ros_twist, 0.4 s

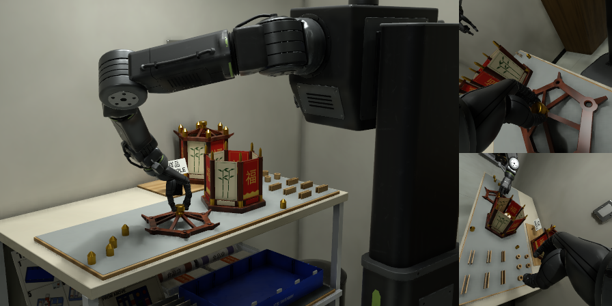R 545 -318 285, 0 0 -100, 51 86 0, 22, tips 12 16 104, 12 63 106, 5 36 62, -8 34 55, -18 33 50. L 458 212 66, 0 0 -100, 0 100 0, 20, tips 13 -27 105, 18 -61 108, 3 -60 108, -8 -34 55, -18 -33 50. Base. Camera -704 883 507, 79 -57 -22, -58 -81 0

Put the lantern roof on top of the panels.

right_twist: {linear: {x: 0.000, y: 0.001, z: 0.000}, angular: {x: 0.00, y: 0.00, z: 0.00}}
right_gripper: {position: 0.021}
right_thumb: {thumb_x: 0.000, thumb_y: 0.000, thumb_z: 0.000}
right_index: {index_x: 0.000, index_y: 0.000, index_z: 0.000}
right_middle: {middle_x: 0.000, middle_y: 0.000, middle_z: 0.000}
right_ring: {ring_x: 0.000, ring_y: 0.000, ring_z: 0.000}
right_little: {little_x: 0.000, little_y: 0.000, little_z: 0.000}
left_twist: {linear: {x: 0.008, y: -0.020, z: 0.170}, angular: {x: 0.00, y: 0.00, z: 0.00}}
left_gripper: {position: 0.006}
left_thumb: {thumb_x: 0.000, thumb_y: 0.000, thumb_z: 0.000}
left_index: {index_x: 0.000, index_y: 0.000, index_z: 0.000}
left_middle: {middle_x: 0.000, middle_y: 0.000, middle_z: 0.000}
left_ring: {ring_x: 0.000, ring_y: 0.000, ring_z: 0.000}
left_little: {little_x: 0.000, little_y: 0.000, little_z: 0.000}
cmd_vel: {linear: {x: 0.000, y: 0.000}, angular: {z: 0.000}}
